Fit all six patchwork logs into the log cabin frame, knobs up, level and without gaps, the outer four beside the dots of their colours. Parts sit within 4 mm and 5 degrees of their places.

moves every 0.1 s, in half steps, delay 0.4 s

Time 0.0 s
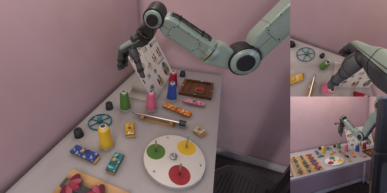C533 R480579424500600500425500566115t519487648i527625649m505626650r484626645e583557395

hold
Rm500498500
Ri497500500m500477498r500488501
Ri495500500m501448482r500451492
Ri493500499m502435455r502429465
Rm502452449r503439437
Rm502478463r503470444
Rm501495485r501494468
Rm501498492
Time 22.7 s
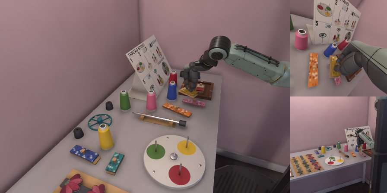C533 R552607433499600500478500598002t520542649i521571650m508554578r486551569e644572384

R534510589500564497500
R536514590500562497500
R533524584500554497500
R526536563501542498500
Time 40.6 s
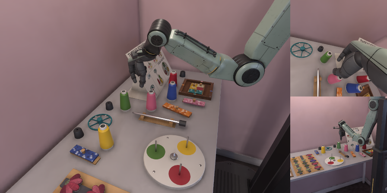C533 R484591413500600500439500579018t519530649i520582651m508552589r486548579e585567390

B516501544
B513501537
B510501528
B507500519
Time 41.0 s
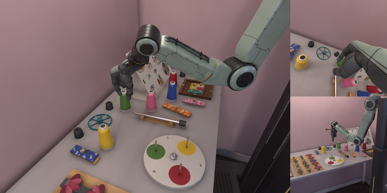C533 R472591388500600500426500567018t519530649i520582651m508552589r486548579e576567384

R500498503 B504500509
hold
hold
R502500501
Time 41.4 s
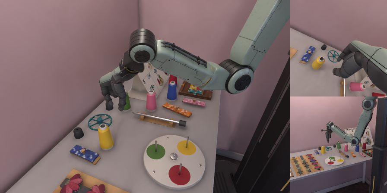C533 R468591375500600500420500561018t519530649i520582651m508552589r486548579e572567380

hold
hold
R497502498
R478508486501498498500
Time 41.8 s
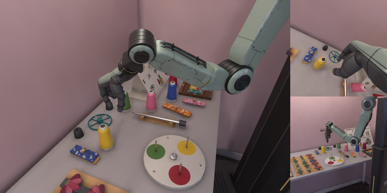C533 R468591374500600500420500560018t519530649i520582651m508552589r486548579e571567380

R454516471505498496500
R433522459509498494500
R422528451510496493500
R423524454512494494500
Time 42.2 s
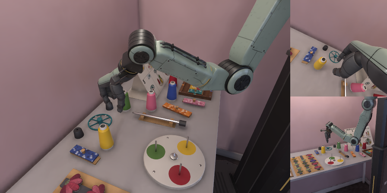C533 R466592373501600500419500559018t519530649i520582651m508552589r486548579e570567379

R432516458512494494500
R437512461511496495500
R448524467509496494500
R460542476509496494500
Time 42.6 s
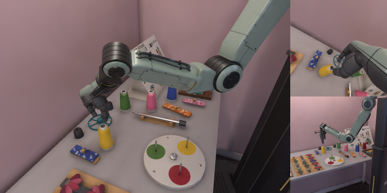C533 R450597364506599508418500557018t519530649i520582651m508552589r486548579e554559372

R468552479508496496500
R475556484507496497500
R485560489506496499500
R495556496506498499500
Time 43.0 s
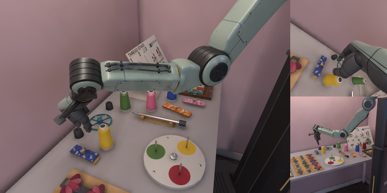C533 R439603358512598517416501555018t519530649i520582651m508552589r486548579e541549365

R498546499
R498530499
hold
hold
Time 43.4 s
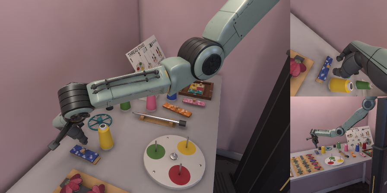C533 R435616355514597522415500553018t519530649i520582651m508552589r486548579e534542361

R502500501
hold
hold
R500516500t500503500i500496500
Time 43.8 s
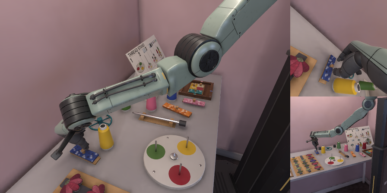C533 R435620355514597522415500553018t519530649i520582651m508552589r486548579e533541360

R500532500t500506500i500493500
R500534500i500493500
R500528500t500505500i501493500
R500520500t500505500i501493500
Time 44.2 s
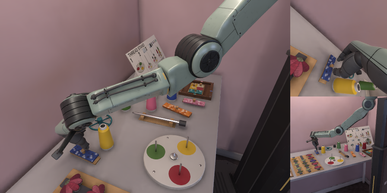C533 R435620355513597522415500553018t519530649i520582651m508552589r486548579e533541360

R500512500t500505500i501493500
Rt500505500i501493500
Ri500498499
Rt500504499i501494498m500500499
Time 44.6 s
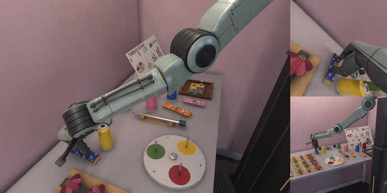C533 R435627355514597522415500553008t520536649i521574651m508552590r486548579e529537359

Rt500507498i501491497m500500496r500500497
Rr500500496
Rt501508498i502491498m500500496
Rm500500496r500500497
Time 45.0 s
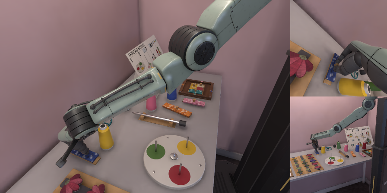C533 R435628355513597522415500553003t519539649i521570651m508552590r486548579e528535359

Rm500500496r500500497
R502500501
R500482500i501491497m500500496r500501497
R500460500t500507498i500492497
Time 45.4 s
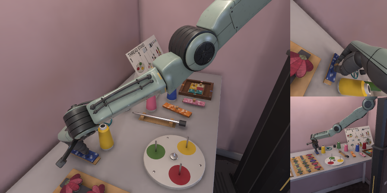C533 R435628355513597522415500553002t520540649i522569651m508553584r486548575e528535359

R500446500t500505498i500494498r500502498
R502436501500498500500m500500501r500501500
R502424501t501506499
R500418500501496498500t501507498r500500501
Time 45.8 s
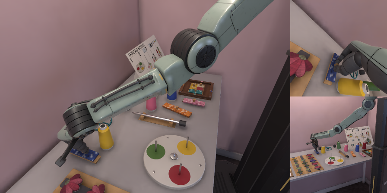C533 R435624355513597522415500553002t520540649i522569651m508553580r486549572e531539360

R499404502501494498500t501508498i501493498
R500388503501494498500m500500499r500500499
R503380507498494499500i501492498
R503378510500492500500m500501498r500501498
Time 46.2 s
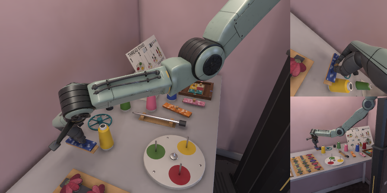C533 R435608355513597522414499551002t519539649i521569651m508553581r486550571e536545362

R507380517501490498500
R510388527501490498500
R524426559501490498500
R539470593501490498500
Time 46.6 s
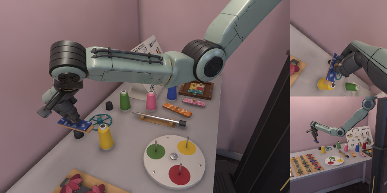C533 R436582357511597523411499546002t519540649i521569651m508553579r486550570e537545363

R546494610500488497500
R546502613501488498500
R539530595501486498500
R531564570501486498500
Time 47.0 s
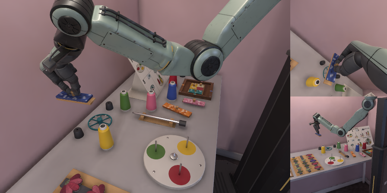C533 R441566369509597524408499539003t519539649i521569651m508554579r486551570e539549369

R519592541501484498500
R509610521500484500500
R505616511500482500500
R504614505502482501500
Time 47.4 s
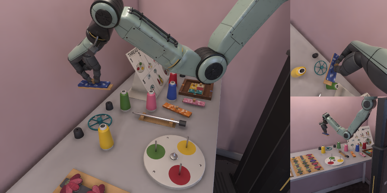C533 R450573389507597525404500528003t519539649i521569651m508554579r486551570e550558381

R503596502500484503500
R503576500499484502500
R501556498499486502500t502508498m500500499
R500542500500488500500
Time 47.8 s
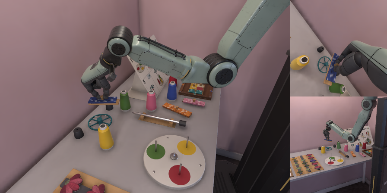C533 R452597393505596526401501515002t519539649i521569651m508554579r486551570e562564384

R500522500
R500506500499498502500t501506499i501494498
Rt501505499i501495498m500499502r500499501
Rm500499503r500499502
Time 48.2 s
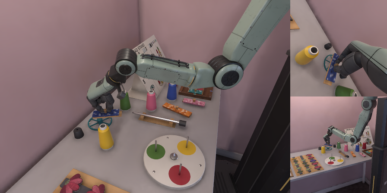C533 R452611393502597526400501505003t520539649i521569651m508554578r486551570e566566386

Rt501507498m500499503
Rm500500502r500500502 B496500500
B487500500
B477500500
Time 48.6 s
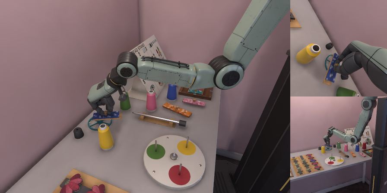C533 R452612393501597526400500504003t520539649i522569651m508553580r486550571e567566386

B469500501
B461500501
B453500501
B448500500
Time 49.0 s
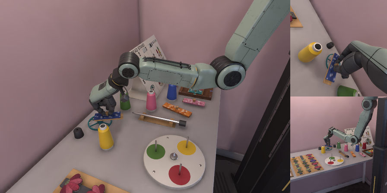C533 R456612392501597525400500504002t520540649i522569651m508553581r486550572e572566385

B444500500
B441500501
B440500501
B441500501
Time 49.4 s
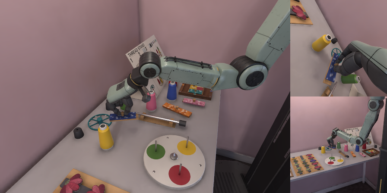C533 R476612390501597526400500504002t520540649i522569651m508553581r486550572e592566384

B444500501
B448500501
B453500501
B459500501
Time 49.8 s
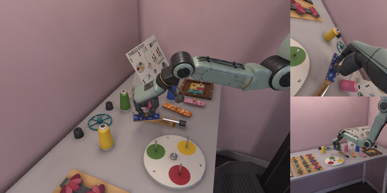C533 R500611388501597526400500503002t520540649i522569651m508553581r486550572e611566382

B467500501
B476500500
B485500500
hold
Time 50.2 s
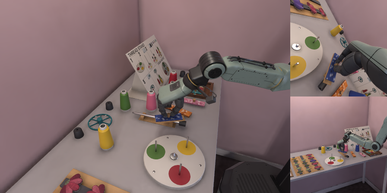C533 R524611386501597526400500503002t520540649i522569651m508553581r486550572e639566380

hold
hold
hold
hold
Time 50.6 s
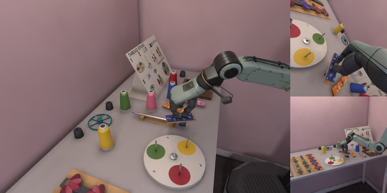C533 R531611385500597526400500503002t520540649i522569651m508553581r486550572e646566379

hold
hold
hold
R519502529500492500500
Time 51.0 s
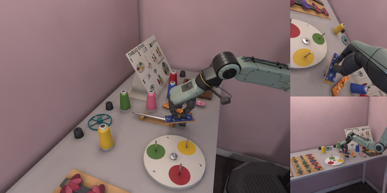C533 R531612385501597526400500503002t520540649i522569651m508553581r486550572e646566379

R542500558500484500500
R560500581500474500500
R565502591500466500500i501493498
R565504594500464500500
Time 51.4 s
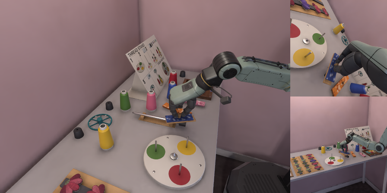C533 R532612387500597526400500501002t520540649i522569651m508553581r486550572e648567380

R560504591500464500500t501507498i501492498m500500499r500500499
R560504588501462498500t501508498m500500498r500500498
R561502586501460498500
R563502587501458498500m500500498r500501498
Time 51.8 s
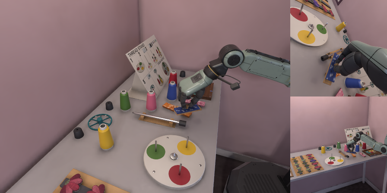C533 R546612406494597525403499478002t520540649i522569651m508553581r486550572e660570385

R563502590501456498500
R564502596500456497500
R566502600500456497500
R568502601501458498500
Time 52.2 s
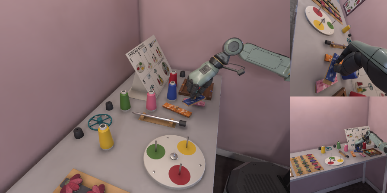C533 R559613425486597522414499449002t520540649i522569651m508553579r486550570e665571390

R569504602502460497500
R567508595501466496500
R552516575501476496500
R534524552501484496500
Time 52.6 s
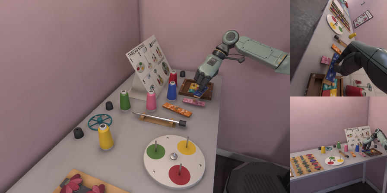C533 R574613446479596517435499424002t520540649i522569651m508553579r486551570e661568401

R517532525
R505532506
R500520500t501507499m500500499
R498504499t501507498
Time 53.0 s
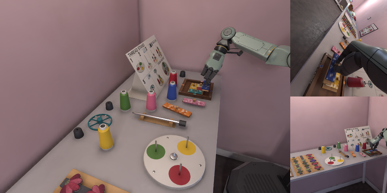C533 R585616462476596512451499413002t520540649i522569651m508553579r486551570e658564414

Rt501506498i501494498m500501500
Rt501506499i501495499m500500502r500499501
Rm500500503r500499502
R498504496503502500500t501506499m500499503r500499503
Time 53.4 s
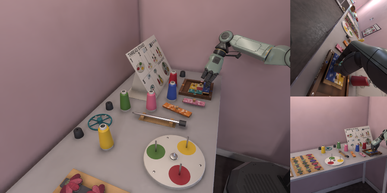C533 R586621463477597512452500412002t520539649i522569651m508553578r486551570e658564414

R496508495504504498500
R498508496
R500508500
R501508498
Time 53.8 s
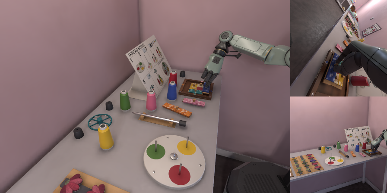C533 R586621463478597513451501413002t520539649i522569651m508553581r486550571e658564414

R501506498
R501504496
R502504494
R502504497
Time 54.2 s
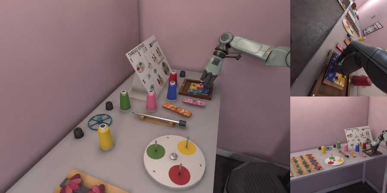C533 R586623462479597514450502413002t520540649i522569651m508553582r486550573e658565413

R501508498
R500510500
R500510500
R497510500
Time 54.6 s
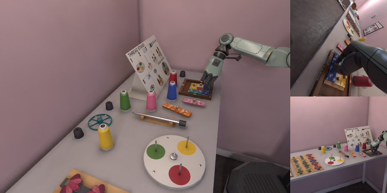C533 R586624462479597515450502413002t520539649i522569651m508553582r486550573e659565412

R497510500
Rt500508498i501495498
Ri501494498m500500499r500500499
Rt500509498m500500498r500500498
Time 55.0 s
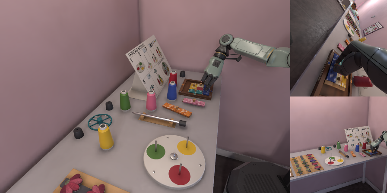C533 R586625461478597514450502413003t521538649i522568651m508553582r486550573e659565412

R499504502t500509497m500501497
R499498502r500501498
R498490499i501493498
R498484499t500506498i500494498
R501480498t500505499i500495498m500499501r500500501
